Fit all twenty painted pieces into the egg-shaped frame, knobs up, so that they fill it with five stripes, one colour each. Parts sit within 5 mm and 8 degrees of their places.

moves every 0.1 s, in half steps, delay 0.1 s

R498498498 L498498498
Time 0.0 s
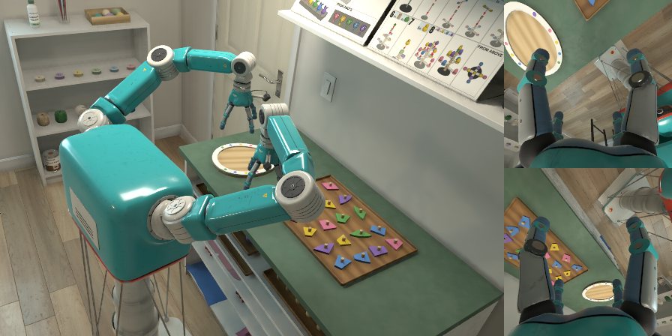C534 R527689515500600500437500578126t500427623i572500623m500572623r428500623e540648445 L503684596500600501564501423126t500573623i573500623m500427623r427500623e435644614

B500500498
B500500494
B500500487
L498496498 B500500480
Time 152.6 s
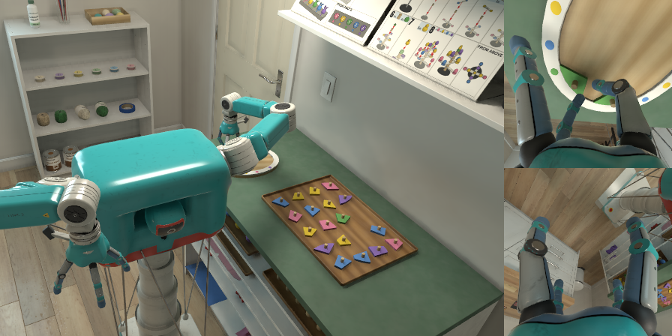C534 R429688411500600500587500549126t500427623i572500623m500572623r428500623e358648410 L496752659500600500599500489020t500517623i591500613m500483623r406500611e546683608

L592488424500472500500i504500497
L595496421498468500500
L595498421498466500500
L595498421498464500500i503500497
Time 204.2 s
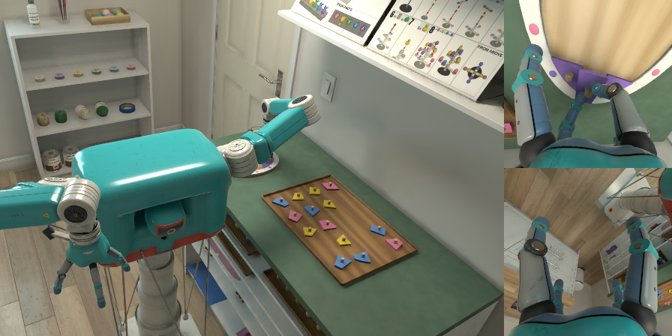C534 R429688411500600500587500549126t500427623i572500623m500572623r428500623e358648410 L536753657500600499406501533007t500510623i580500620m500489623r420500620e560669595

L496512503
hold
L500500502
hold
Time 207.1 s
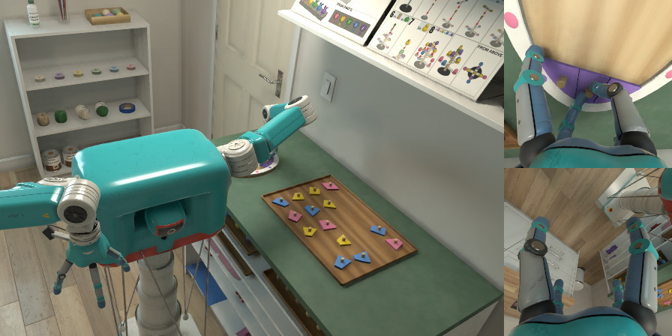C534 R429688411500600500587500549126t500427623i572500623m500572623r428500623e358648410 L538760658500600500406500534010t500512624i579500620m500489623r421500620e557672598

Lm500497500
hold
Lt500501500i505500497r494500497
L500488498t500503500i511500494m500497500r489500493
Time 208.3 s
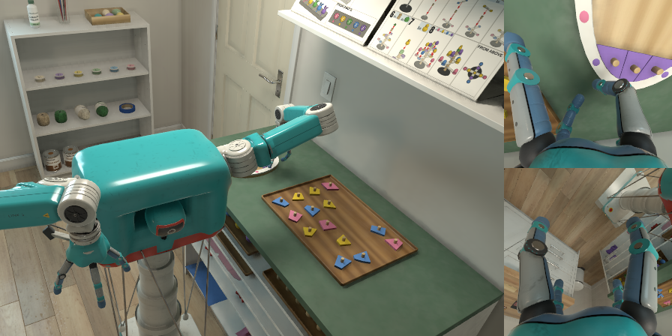C534 R429688411500600500587500549126t500427623i572500623m500572623r428500623e358648410 L551749637500600501412500547021t500518623i595500610m500483623r404500609e573667577

L563500387498528500500
L564498386498530500500i503500498
L563498389498530500500i502500498
L565498388500532500500i503500497
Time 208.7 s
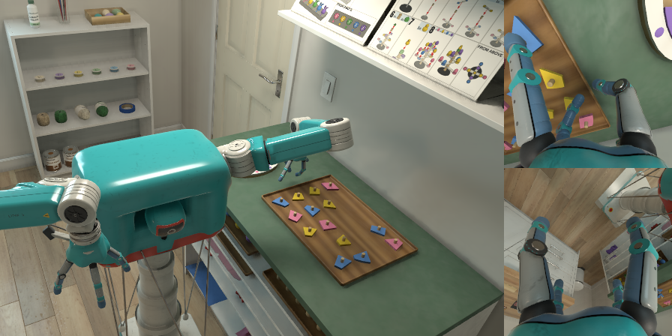C534 R429688411500600500587500549126t500427623i572500623m500572623r428500623e358648410 L565749612500600500424500565021t500518623i595500610m500483623r404500609e581665551

L564500386500534500500i501500499
L563498387498534500500
L563498389498532500500
L565498388498532500500
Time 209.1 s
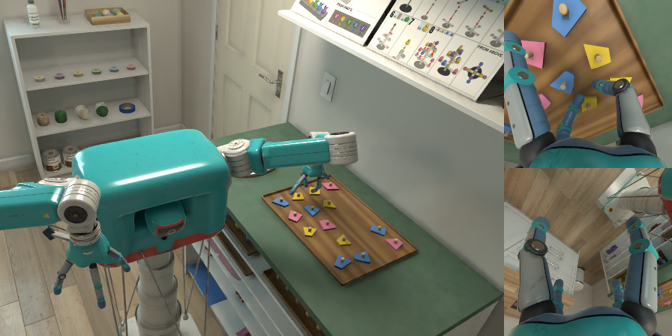C534 R429689411500600500587500549126t500427623i572500623m500572623r428500623e358648410 L577749591500600500440500580021t500518623i596500608m500483623r404500609e579662526

L565500388500534500500
L565500388500532500500
L565498388498530500500
L564498386498530500500
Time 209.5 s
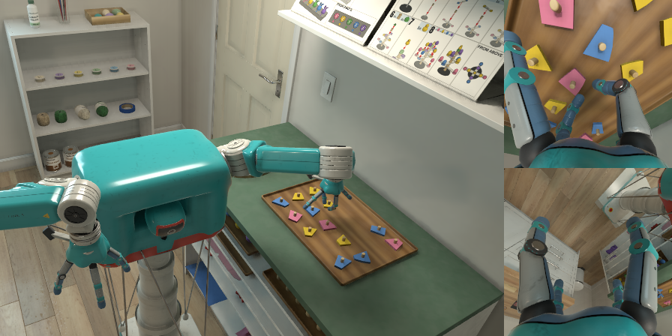C534 R429689411500600500587500549126t500427623i572500623m500572623r428500623e358648410 L593749563500600500464499593021t500518623i596500608m500483623r404500609e572661505

L563498389500530500500
L565500388500528500500
L565502388498526498500
L558508396498522498500
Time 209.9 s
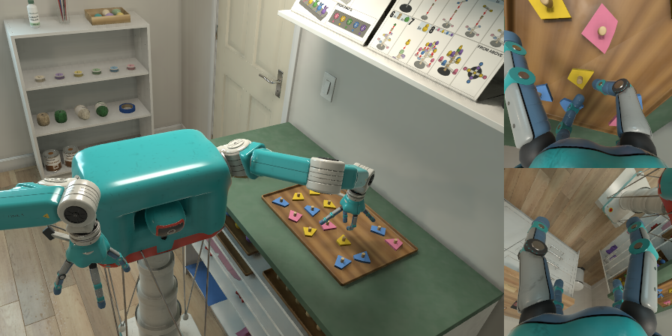C534 R429689411500600500587500549126t500427623i572500623m500572623r428500623e358648410 L607749539499600501485499599021t500518623i596500608m500483623r404500609e563664492

L549514412498516500500
L537520434500512500500
L527522456
L515520473498504498500
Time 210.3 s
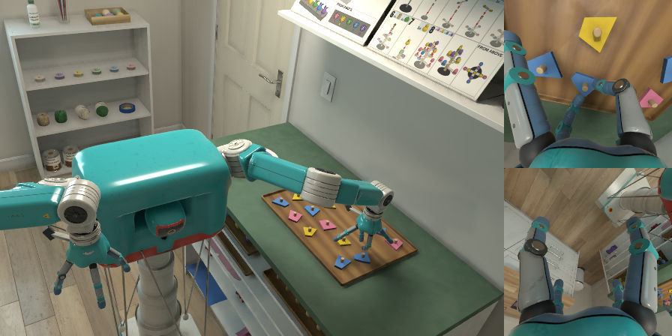C534 R429689411500600500587500549126t500427623i572500623m500572623r428500623e358648410 L617753521499600501496499600021t500518623i596500608m500483623r404500609e561670486

L508514488
L504508497
hold
hold
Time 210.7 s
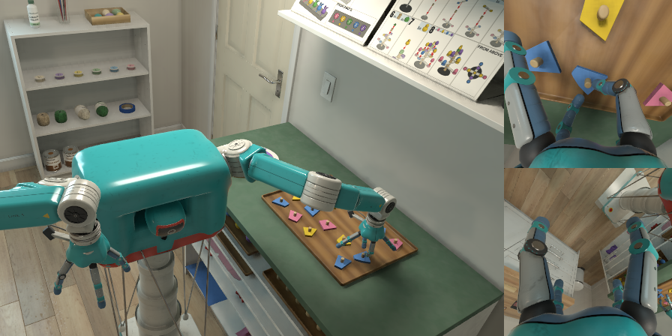C534 R429688411500600500587500549126t500427623i572500623m500572623r428500623e358648410 L619756518500600500497500600021t500518623i596500608m500483623r404500609e561673486

L498498502
hold
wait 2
L497502505
L495508505
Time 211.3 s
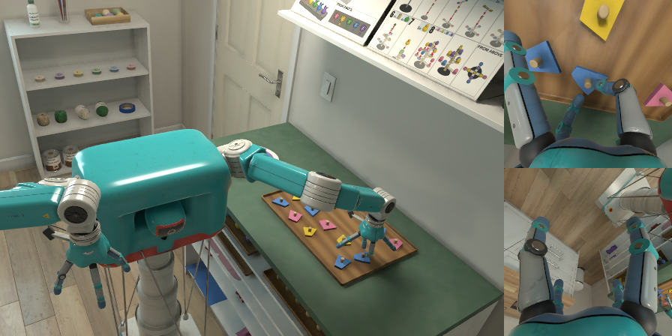C534 R429689411500600500587500549126t500427623i572500623m500572623r428500623e358648410 L619756518500600500498500600021t500518623i596500608m500483623r404500609e561673486

L497516505
L498520502t500497500m500503500
L498514502t500496500m500504500
L498506500
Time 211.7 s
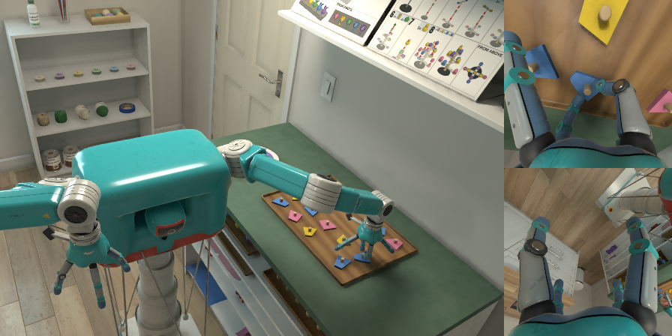C534 R429689411500600500587500549126t500427623i572500623m500572623r428500623e358648410 L618760519500600500497500600019t500516623i596500608m500484623r404500609e562675486

Lt500496500m500504500
L500498502t500496500m500504500
Lt500496500m500504500
Lt500496500m500504500
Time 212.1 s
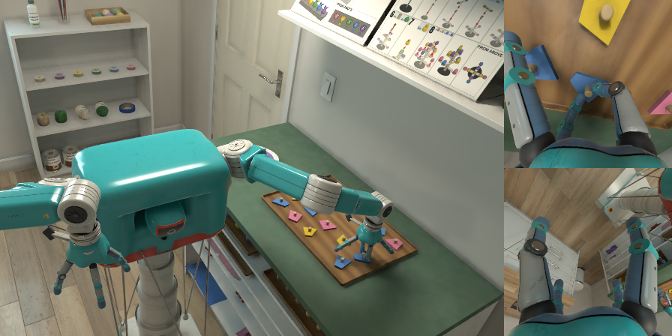C534 R429689411500600500587500549126t500427623i572500623m500572623r428500623e358648410 L618761519500600500497500600010t500512623i596500608m500488623r404500609e562676486

Lt500499500m500503499
Lt500495497i497500502m500509495r501500501
L500496500t500491494i495500504m500514491r504500504
L500492500t500489493i495500504m500516490r505500504
L498486500t500489494i495500504r506500505
